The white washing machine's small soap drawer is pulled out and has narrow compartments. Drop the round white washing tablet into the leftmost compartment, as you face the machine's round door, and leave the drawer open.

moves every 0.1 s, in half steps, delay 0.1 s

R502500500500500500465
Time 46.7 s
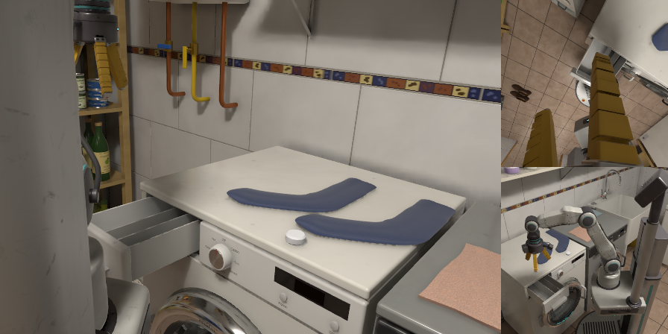C518 R425533447500600500600500507101e438468382

R513502496500502500500
R531506490500506500500
R552512484500512500500
R571516479500518500500
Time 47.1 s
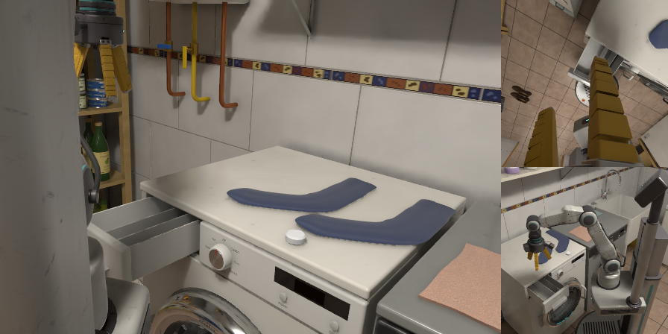C518 R430534445500600500600500504091e440467381

R586520472500522500500
R596522468500524500500
R600524468500524500500
R602526467500524500500
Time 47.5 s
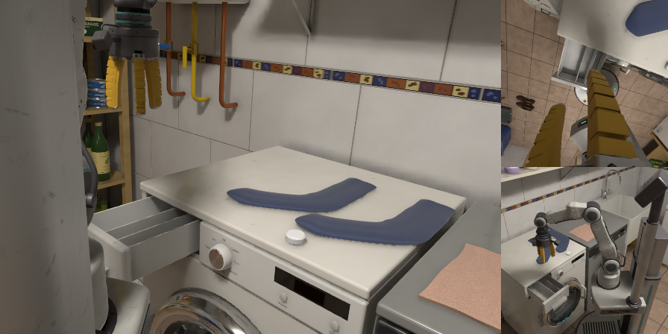C518 R452540438500600500599500485066e448464373

R602528467500524500500
R600530468500526500500
R600532468500526500500
R600534468500524500500
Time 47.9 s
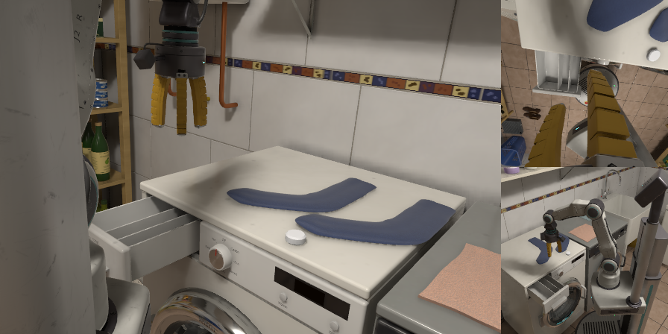C518 R471545432500600500595500468066e453464371

R600536468500524500500
R598536470500526500500
R596540470500524500500
R596544470500524500500
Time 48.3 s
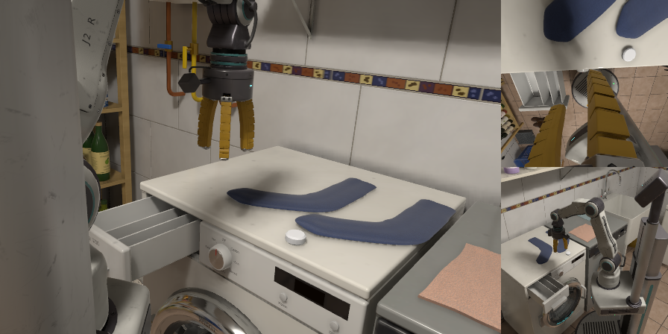C518 R493553424500600500587500451066e461465372

R594548471500526500500
R592552471500524500500
R585556474500518500500
R575558478
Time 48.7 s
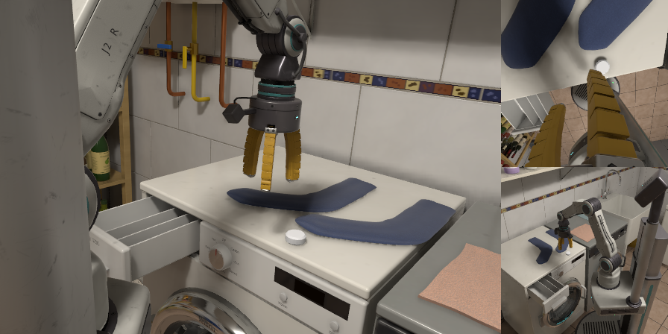C518 R513564417499600499577500436066e473469375

R558554483
R543546488
R525534493
R512522498
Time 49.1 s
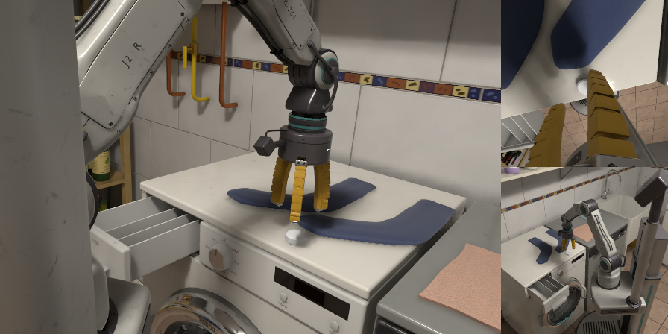C518 R525575413499600499575500434066e483476378

R504510501
hold
hold
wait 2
R498510500
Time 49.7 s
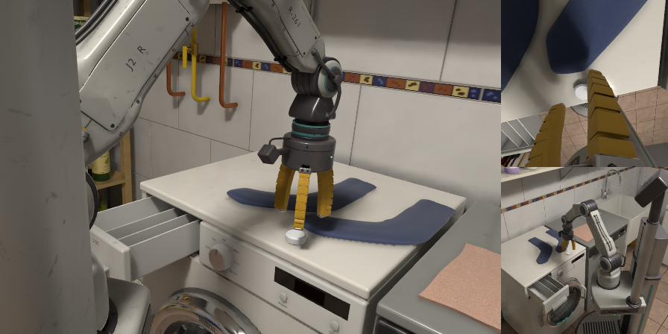C518 R526577413500600500575500434066e485477378

R494522501
R494534503
R496538503
R496534503
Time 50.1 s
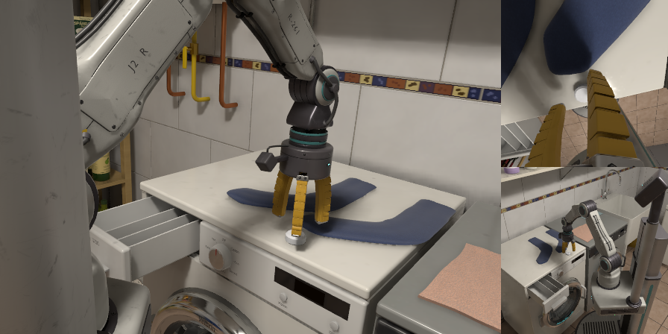C518 R525582414499600500575500434066e487479381

R498524502
R500514500
R500508500
hold
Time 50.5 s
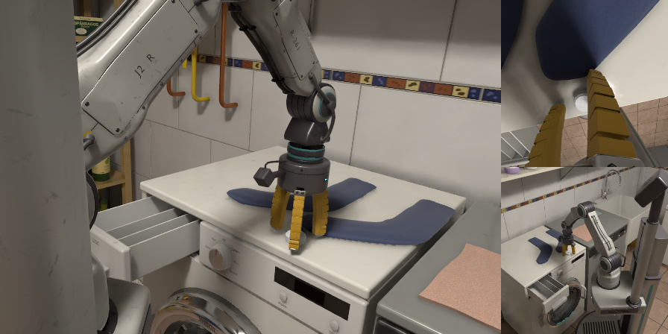C518 R525587414499600500575500434066e489481382

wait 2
R500500500500500500460
R500500500500500500460
R500500500500500500460
hold
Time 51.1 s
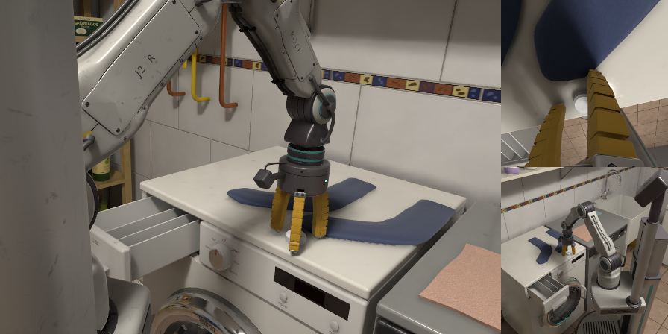C518 R525588414500600500575500434065e489481382

R498500500500500500460
hold
hold
hold
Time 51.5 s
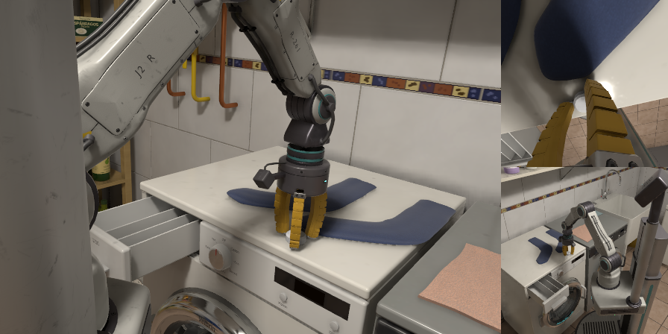C518 R525587414500600500575500434037e489481382

hold
hold
hold
R500502502
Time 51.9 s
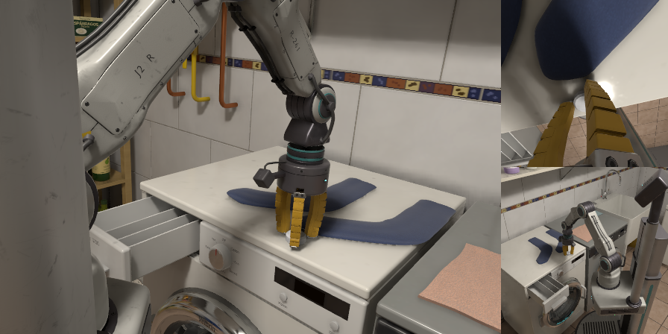C518 R525587414500600500575500434035e489481382

hold
hold
R496488503
R491474504
R475462511
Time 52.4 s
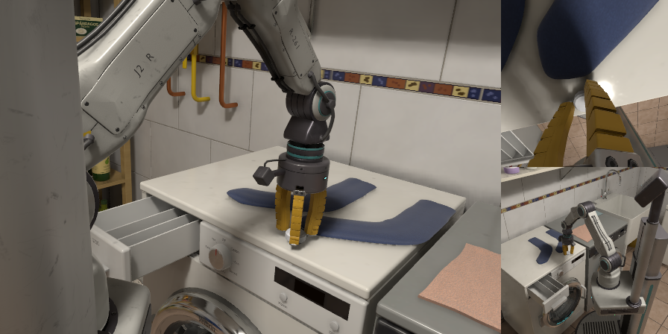C518 R524585414500600500575500434034e488480382

R458460516
R436466526
R419476533500500500500
R409484537
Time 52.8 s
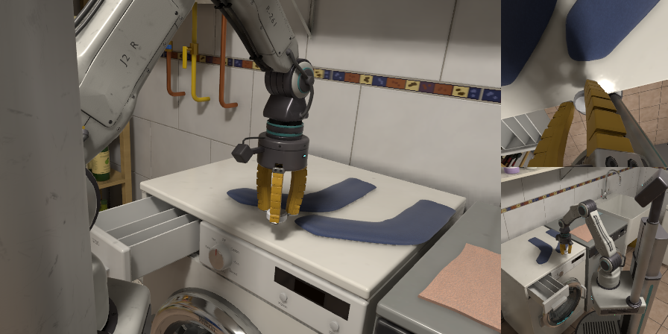C518 R513578418500600500575500434034e480475380

R407490537
R407496537
R407498539
R406502539
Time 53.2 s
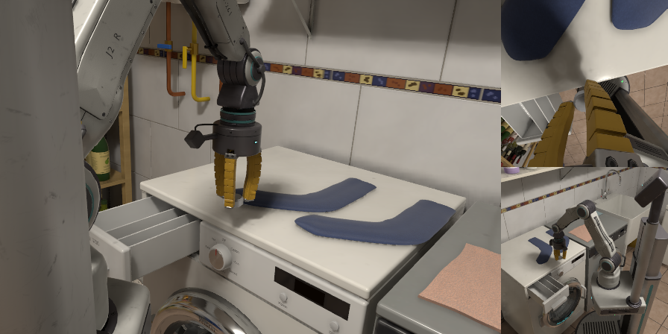C518 R490576428500600500575500434034e467471383

R406504539
R407506539
R407508537
R407512539
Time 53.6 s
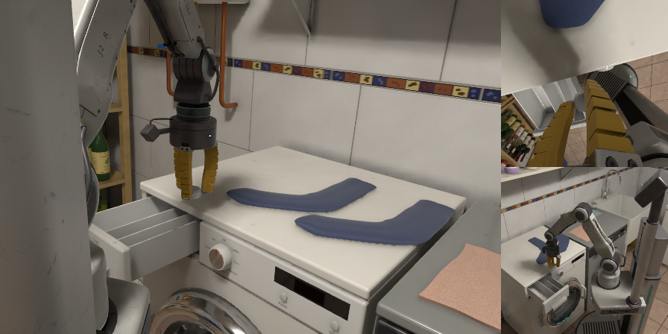C518 R472577435500600500575500434034e459472387

R407516539
R409520539
R411526536
R421536533
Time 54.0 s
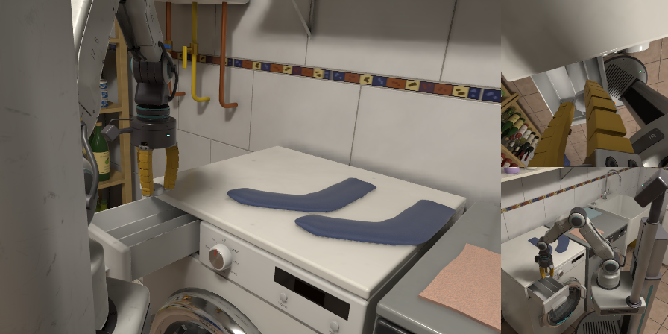C518 R451580443500600499575500434034e450475393

R434542528
R457546520
R477544510
R491530506
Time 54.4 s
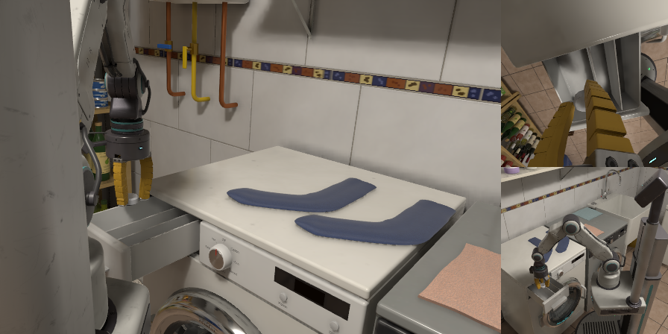C518 R439590448500600499575499434034e442481401

R498514502
R502506500
R502502500
hold
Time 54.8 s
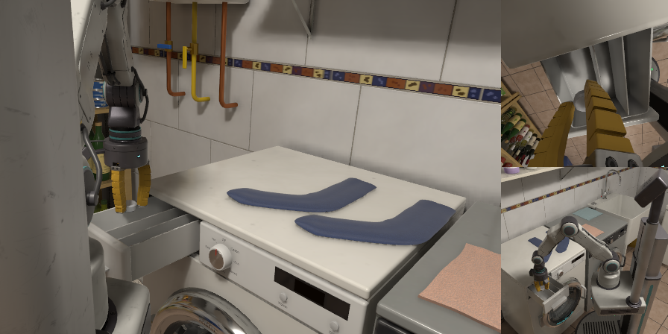C518 R438593449500600500575500434034e441483403

hold
hold
R502510500
R500522500
R500536500
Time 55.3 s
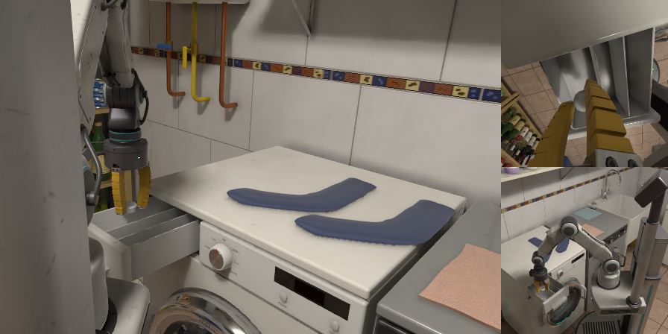C518 R438594449500600500575500434034e441484404

R500544500
R502548500
R502546500
R502540500
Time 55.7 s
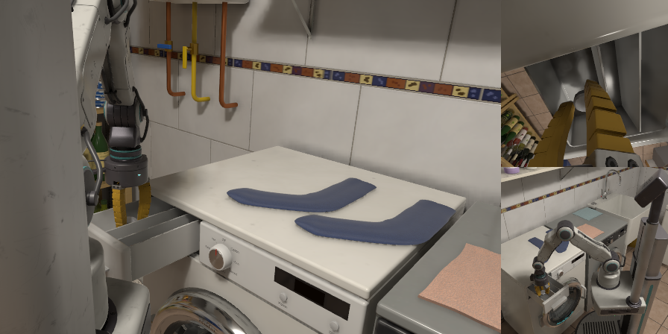C518 R438604449500600500575500434034e441489409

R502532500
R500522500
R500510500
R500504500
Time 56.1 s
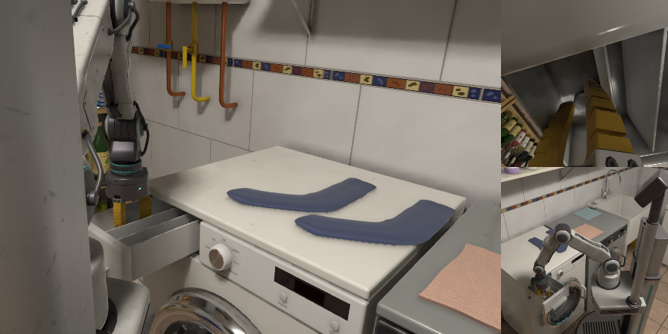C518 R438611449500600500575500434034e441494412

hold
hold
R502498500
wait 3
R502498500
hold
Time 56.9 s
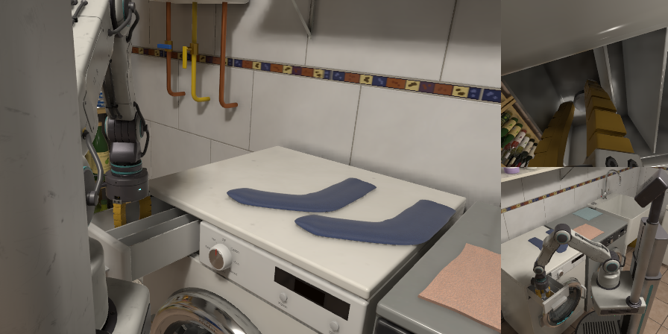C518 R438611449500600500575500434034e440494413

R502500500
hold
hold
R502500500500500500510
R502500500500500500505
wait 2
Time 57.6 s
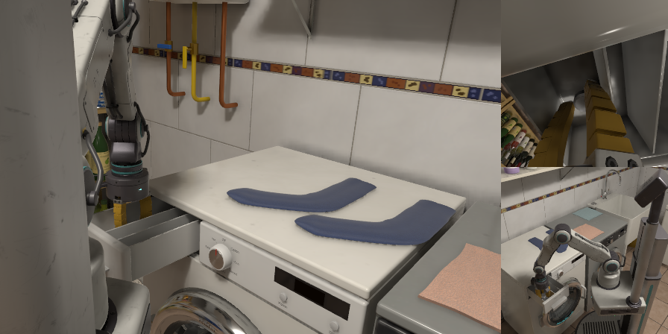C518 R438611449500600500575500434034e441494413

hold
hold
hold
hold
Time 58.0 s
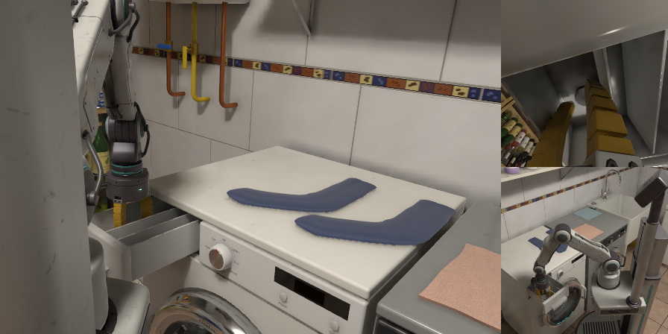C518 R438611449500600500575500434037e441494413

R500490500
R500476500
R502458500
R502442500
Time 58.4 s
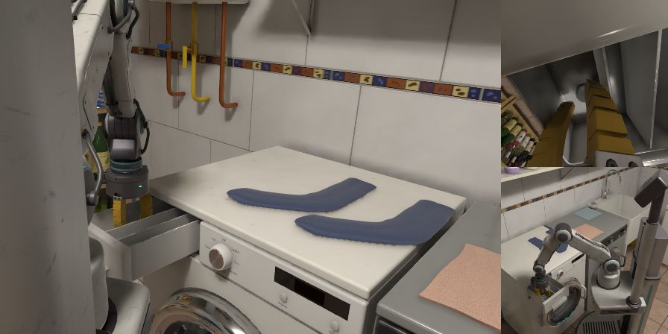C518 R438608449500600500575500434037e441492411

R502436500
R500438500
R500450500
R500470500
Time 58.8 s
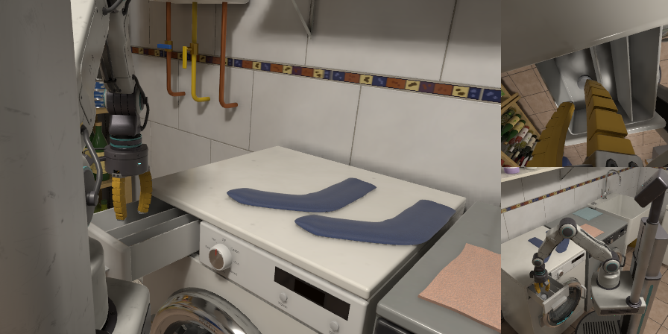C518 R438595449500600500575500434037e441485405

R502488500
hold
hold
R500480500500500500540
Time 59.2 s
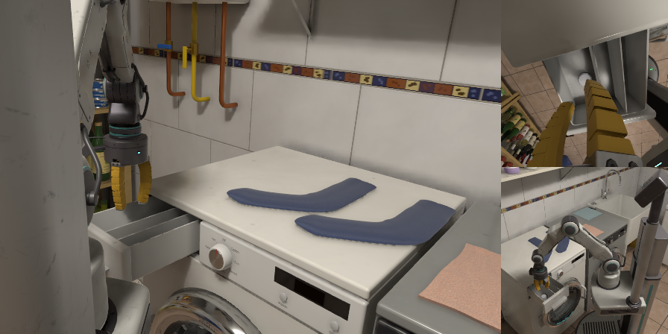C518 R438591449500600500575500434037e441482403

R500456498500500500540
R495434493500500500540
R492422489500500500540
R489426486500500500540
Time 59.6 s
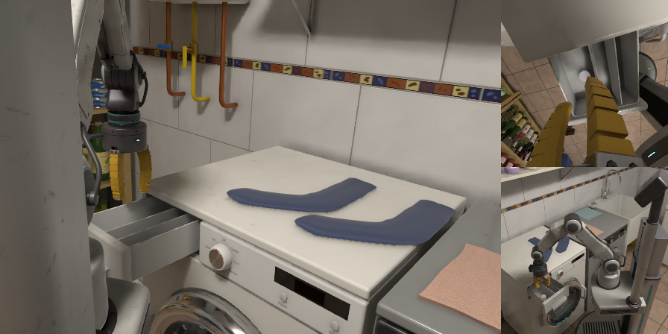C518 R437582448500600500575500434050e441478398

R489442486500500500540
R492464489498500500534
R495482495
R500494498
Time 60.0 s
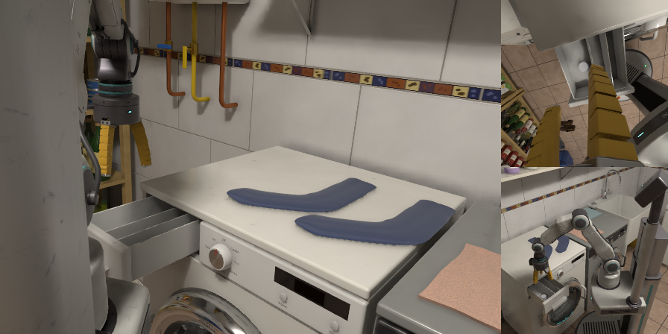C518 R435569445500600500575500434088e441472389

hold
R502500500
hold
hold
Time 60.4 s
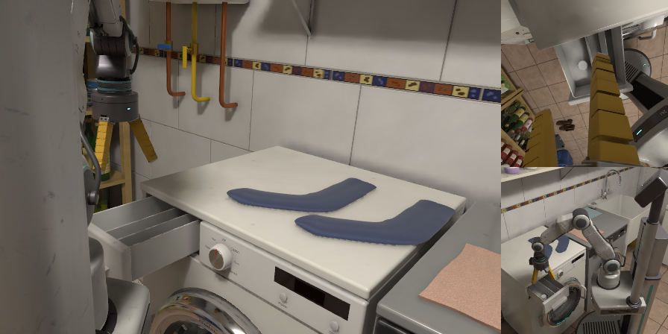C518 R435568445500600500575500434101e441472389

hold
hold
hold
hold
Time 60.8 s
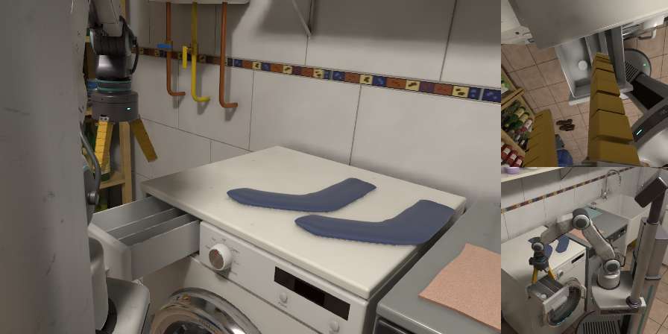C518 R435568445500600500575500434101e441472389

hold
hold
